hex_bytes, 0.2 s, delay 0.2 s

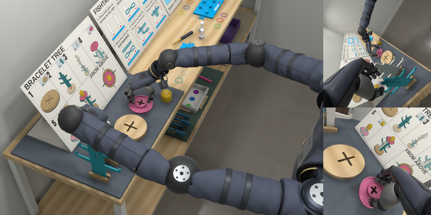R -76 1270 1195, 0 100 0, -100 0 0, 46, tips 15 16 124, 21 77 125, 4 78 126, -12 78 122, -27 80 109. L -205 1074 869, -25 96 14, -55 -2 -84, 30, tips 15 -24 125, 21 -69 125, 4 -69 125, -12 -70 122, -28 -72 109. Camera 1311, 0 74 67, 100 0 0

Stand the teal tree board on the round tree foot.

7FC803843800800800864800800800800800800800800800800800800800800800813802842800800800AFE800800800800800800800800800800800800800800800
